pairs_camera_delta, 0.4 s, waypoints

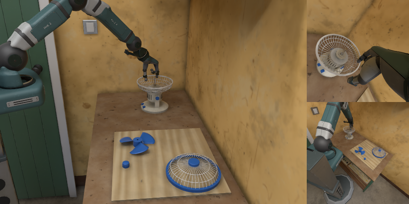R -10 -137 1557, 2 91 42, 79 -27 54, 38, tips 15 10 124, 15 83 126, 6 44 74. Base. Camera 777, 1 -90 -43

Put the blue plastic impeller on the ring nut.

position x=-23 y=+77 z=-98 rotation rx=-4.8 ry=+1.7 rz=-3.1 grip=-11 thumb thumb_x=+1 thumb_y=+3 thumb_z=+0 index index_x=+1 index_y=-3 index_z=+0 middle middle_x=+0 middle_y=+0 middle_z=+0 | base forward=+0 left=+0 turn_left=+0.0
